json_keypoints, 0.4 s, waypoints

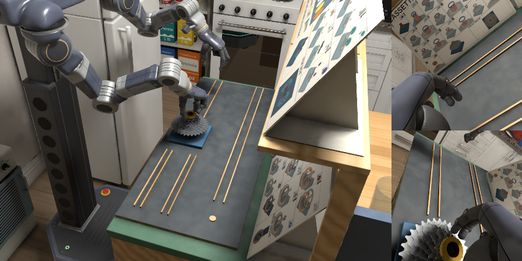R 437 8 111, 0 -1 -100, 43 90 -1, 44, tips 15 17 124, 23 76 125, 6 76 125, -10 41 64, -21 39 58. L 435 291 155, 0 0 -100, -100 0 0, 53, tips 15 -13 125, 23 -81 126, 6 -81 125, -10 -40 66, -21 -39 59. Base. Camera 780 -1077 899, -23 76 -61, 95 30 3
{"right": {"points": [437.3, 9.0, 230.6, 423.8, -21.0, 110.8, 451.1, 36.8, 110.3], "thumb": [14.7, 17.0, 124.1], "index": [23.3, 76.1, 125.0], "middle": [6.5, 75.7, 124.7], "ring": [-9.8, 41.3, 64.4], "little": [-21.5, 39.0, 58.5]}, "left": {"points": [434.7, 291.4, 275.1, 398.6, 291.2, 155.0, 471.9, 291.4, 155.3], "thumb": [14.7, -12.5, 124.6], "index": [23.4, -80.8, 125.8], "middle": [6.5, -80.8, 125.2], "ring": [-9.8, -40.0, 66.1], "little": [-21.1, -39.4, 59.1]}, "base": [0.0, 0.0, 0.000]}

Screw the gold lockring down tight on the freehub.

{"right": {"points": [438.0, 7.7, 231.4, 440.3, -24.5, 111.5, 434.9, 39.6, 111.4], "thumb": [14.9, 16.6, 124.1], "index": [23.3, 76.3, 125.0], "middle": [6.5, 75.8, 124.6], "ring": [-9.8, 40.6, 66.0], "little": [-21.3, 39.0, 58.6]}, "left": {"points": [434.7, 291.5, 275.0, 398.4, 291.4, 154.8, 472.0, 291.6, 155.1], "thumb": [14.6, -12.6, 124.6], "index": [23.4, -80.7, 125.8], "middle": [6.4, -80.0, 125.1], "ring": [-9.9, -39.9, 66.1], "little": [-21.7, -39.5, 59.0]}, "base": [0.1, 0.0, 0.000]}
